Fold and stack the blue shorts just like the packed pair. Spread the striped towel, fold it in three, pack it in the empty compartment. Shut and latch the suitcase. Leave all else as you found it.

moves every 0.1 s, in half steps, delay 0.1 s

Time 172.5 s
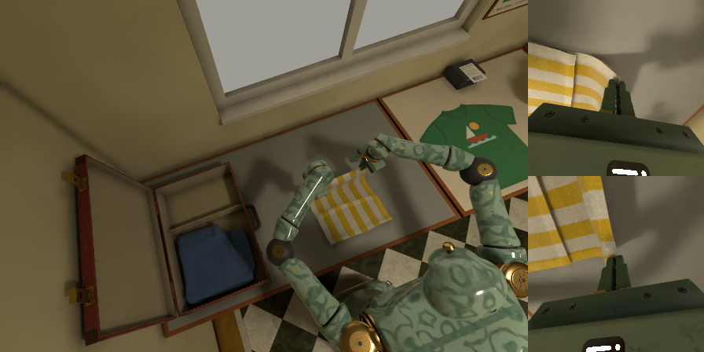C566 R589754377495599510456489589003e655693341 L531754348495599509456490589004e499711281

R524474456506500502500 L519474456506502502500
R524482454506500502500 L519482456506502502500
R523486453506502502500 L519488456506500502500
R523490451506502502500 L521490452506500502500
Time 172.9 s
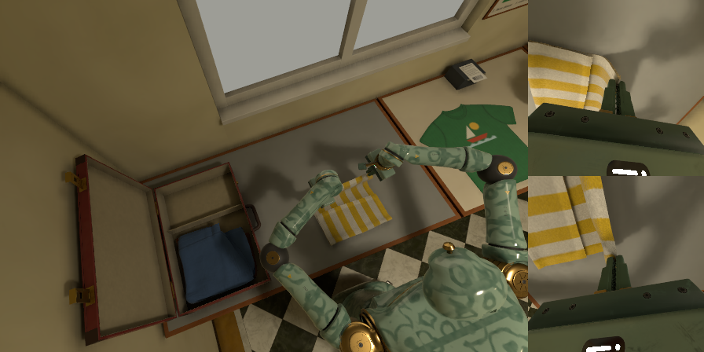C566 R594749367493599515457484589003e665688340 L535749339494599514458485589004e495707277

R523492451506500502500 L523492451505502504500
R525496452506500502500 L522494453505502504500
R525498452507502505500 L522498455507502503500
R523506451510502506500 L519506456513502505500
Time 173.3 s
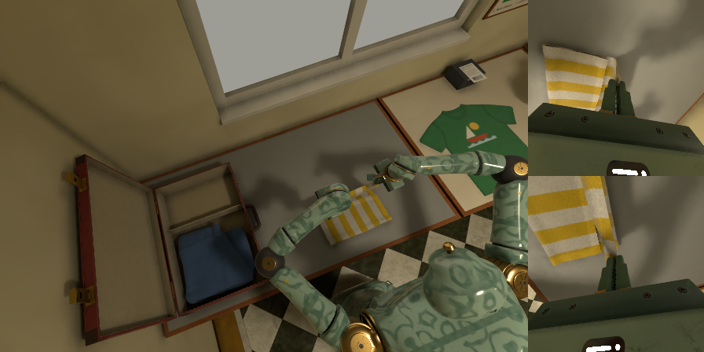C566 R598748357491598519458479588003e673686339 L540747329491598518459480589004e491704273

R522512453515502506500 L519512456514502508500
R523518457517502506500 L518518458514500508500
R522522459515502506500 L518522460515500506500
R520526459513502505500 L517526462513502505500
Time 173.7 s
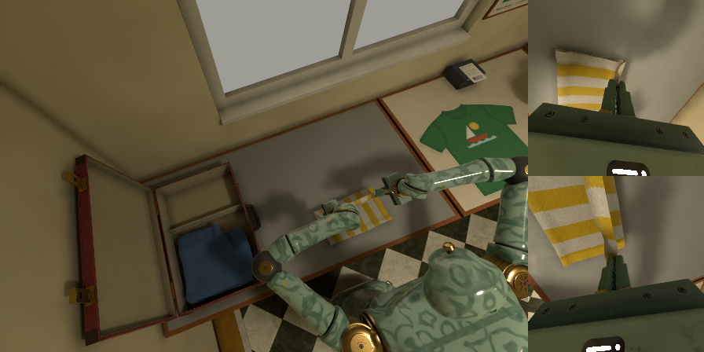C566 R603751347486594530461467586003e680686338 L544750320487595529461468586004e489704270

R518530460511500504500 L516530463510502506500
R518536464509500504500 L516534465509502505500
R517540468507502503500 L514538469509502504500
R514542469507502503500 L512542470507500503500
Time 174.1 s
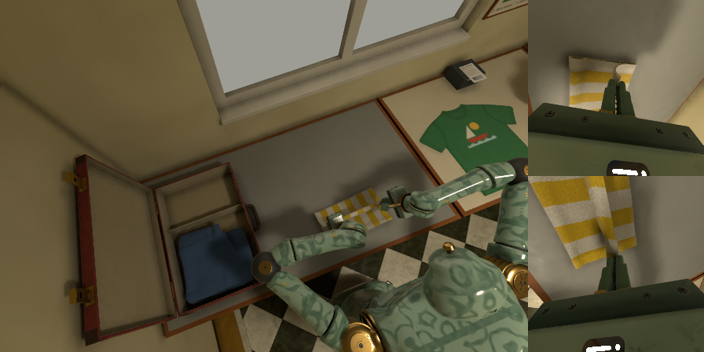C566 R607758339484591537462459583003e682688338 L548757313484592537463460584004e488707269

R513542471 L510544474506500502500
R513542477502502501500 L509544478e504536506
R511540483 L507540481e505536504
R508532486 L505532487
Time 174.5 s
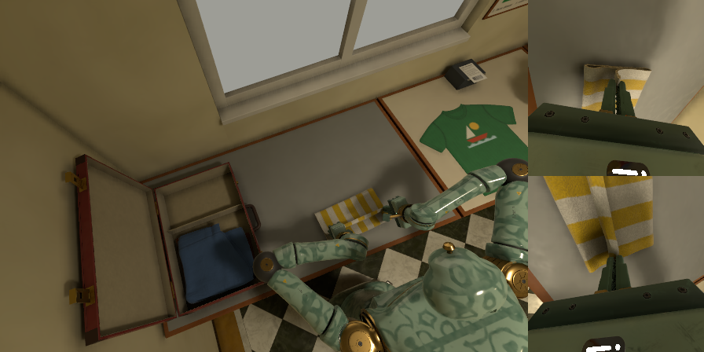C566 R609767334483590540464456583003e680693340 L550767308483590540464457583004e489713270

R506522490 L504522491
R504512495 L502512494
hold
R500500500500500500500
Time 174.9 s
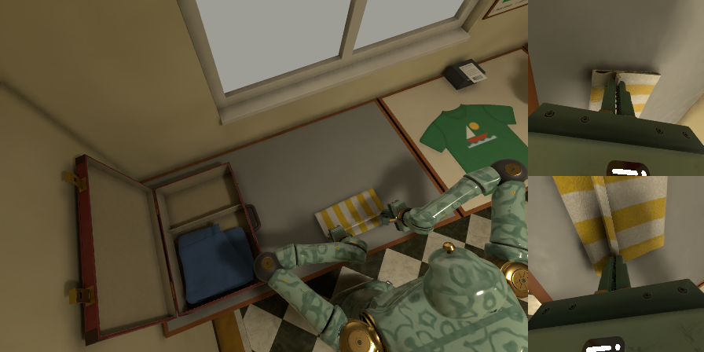C566 R610771332483590540464456582003e679696341 L550771306483590540464457583004e489717270

hold
R502500501500500500523 L500498500499500502522
R503498499498500499500 L501494498
R501492498494500498500 L501490496496500499500
R501486496491500495500 L500486494491500496500
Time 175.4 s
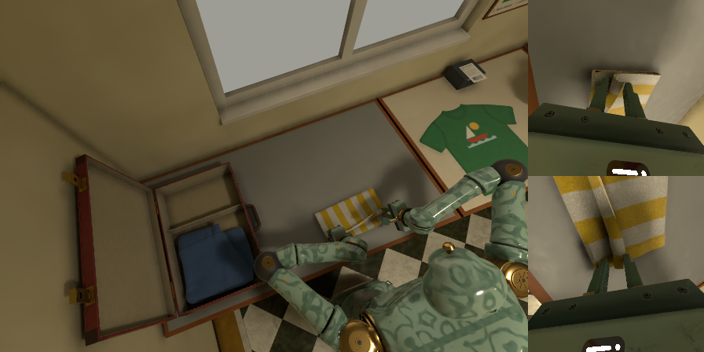C566 R610771332483590540464457583026e679696341 L550771306483590539464457583026e489717271

R503482493486500492500e502484494 L501482492485500494500
R504478489480500490500e507482494 L504478491479500492500
R504476489476500489500e508486495 L504478489476500489500
R504478491475500488500e506488496 L504478491475500488500
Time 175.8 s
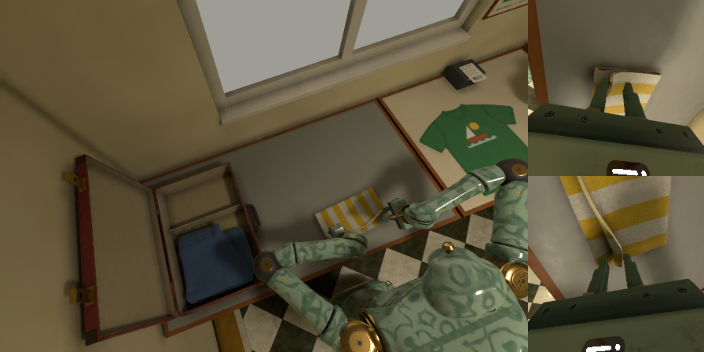C566 R611768331487595530462467587026e680693340 L551767305487595529462468587026e488713270

R501482492474500490500 L503482493474500490500
R500488494478500491500 L502488494478500491500
R501492496485500494500 L501492496486500492500
R501496498493500497500 L501494498493500495500
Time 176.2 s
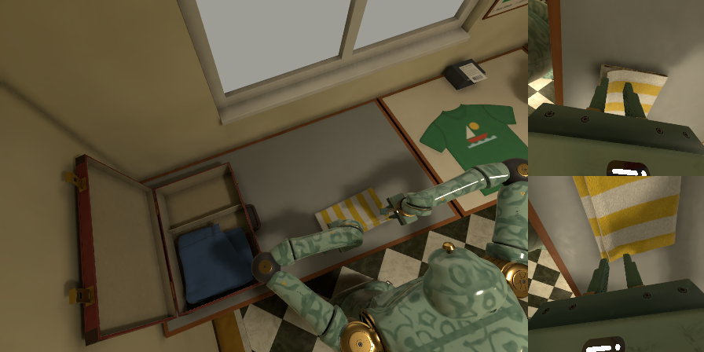C566 R611764329495599513460486591026e681692339 L552764303494599512461487591026e488710269

R501498498 L501498498
hold
hold
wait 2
R494500498500500500534 L506500502500500500534
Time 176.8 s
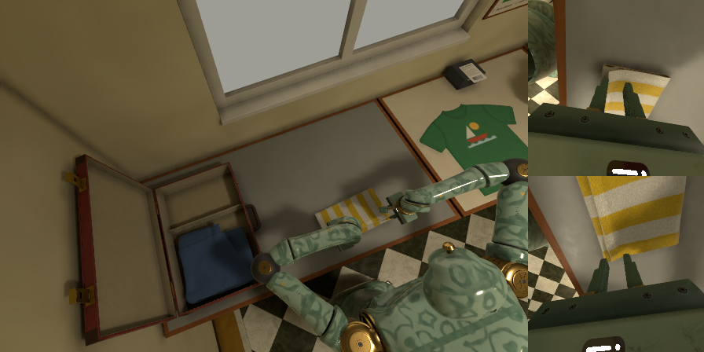C566 R611764329496599509460490591026e681692339 L552763303497600509460490591026e488710269

R488500493 L513500505
R480500490500502500500 L520502510
R475502488 L524504511501502503500
R475504488 L524508511
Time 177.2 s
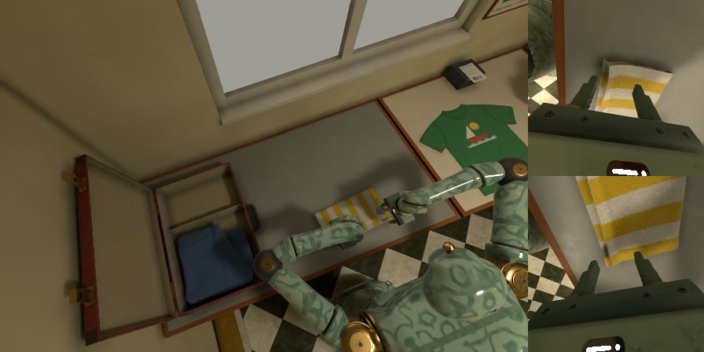C566 R608764328496599509461490591060e678692340 L555764305496600509461490591060e489710271

R478508491500502500500 L524512511
R481514493 L519518507
R485522494 L515524506
R493528497 L509528504
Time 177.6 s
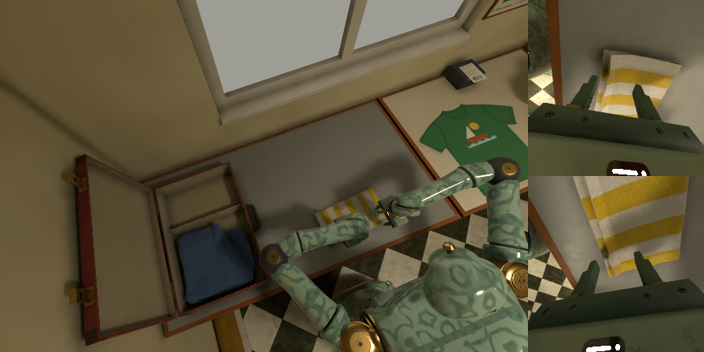C566 R603766326496600509462490592060e672693341 L559767307495599509461490592060e494711276

R497530497 L504530501
R499528497 L501528498
R501526498 L501524498
R501520498 L501520498
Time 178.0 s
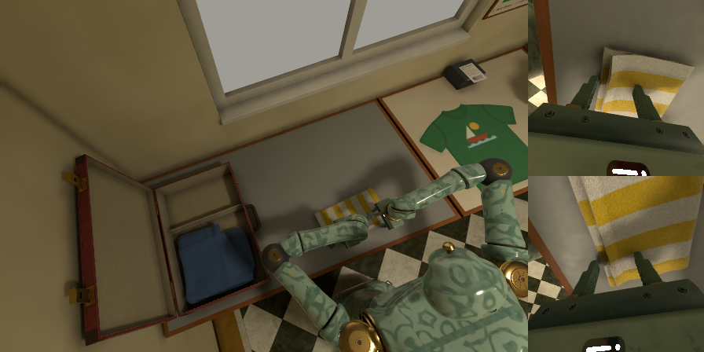C566 R602773326496600509462490592060e669697342 L560773307495599509461490592060e495716277

R501514498 L500514500
R501508498 L500508500
hold
hold
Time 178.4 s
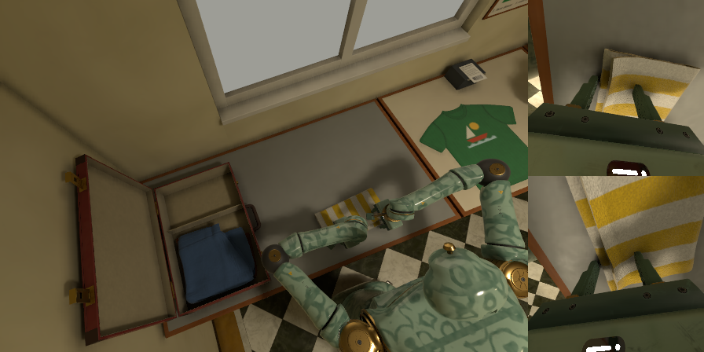C566 R602775326496599510462489592060e669698343 L560776307495599510461489592060e495718277

hold
R502504501498500499460 L500502500498500499460
R500504504498500499460 L499502502498500499460
R498504506498500499460 L499504504498502499460
R500506504497500497490 L498506506498500499490e499514497
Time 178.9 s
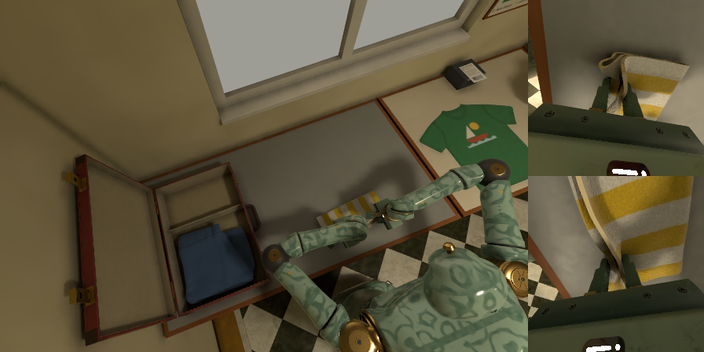C566 R602775327496599510462489592021e669698343 L559775308495599510461489592022e495718277

R500506504497500497493 L496504509498500499490
R499506508498500499493 L496504509498500499490
R499506508498500499495 L497504507
R500506506498500499495 L498504506
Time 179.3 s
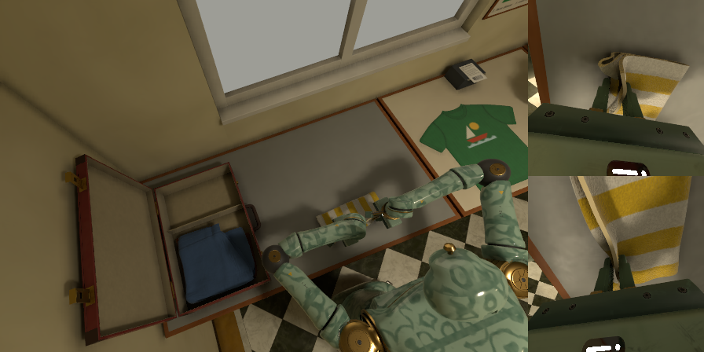C566 R602774328496599510462490592011e669698343 L559775309496600509462490592018e495719277

R501506503500500500495 L497506503500500500492
L497506501500500500493
L497506501500500500494
L497506501499500502494
